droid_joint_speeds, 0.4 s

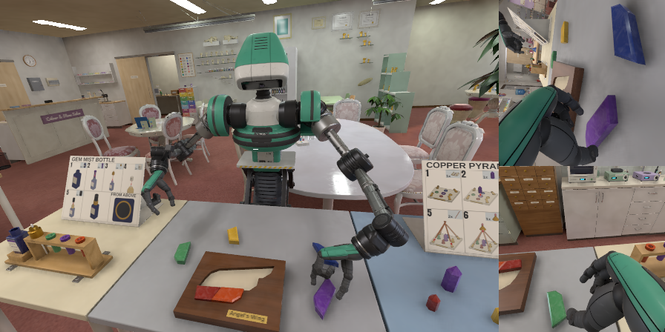R joints -8 51 13 126 50 -61 59, 467 -291 165, 24 53 -81, 91 -41 0, 29, tips 15 17 124, 15 77 126, 6 44 74, -10 40 66, -22 40 59. L joints 51 32 -32 49 92 -82 -133, 599 245 43, 49 -25 -83, 46 89 0, 34, tips 15 -13 124, 15 -81 126, 6 -43 74, -10 -40 66, -21 -39 60. Torso joints 325. Base. Camera 1053 173 579, -90 -23 -38, -22 97 -7

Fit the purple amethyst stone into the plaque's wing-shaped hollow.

[0.00, 0.00, 0.00, 0.00, 0.00, 0.00, 0.00, 0.70, 0.000, 0.000, 0.000, 0.000, 0.000, 0.000, 0.000, 0.000, 0.000, 0.000, 0.000, 0.000, 0.000, 0.000, 0.000, 0.01, -0.06, -0.01, -0.13, -0.02, 0.02, -0.11, 0.70, 0.000, -0.007, 0.000, 0.002, 0.007, 0.000, 0.000, 0.000, 0.000, 0.000, 0.000, 0.000, -0.001, 0.000, -0.003, 0.000, 0.000, 0.000, 0.000]
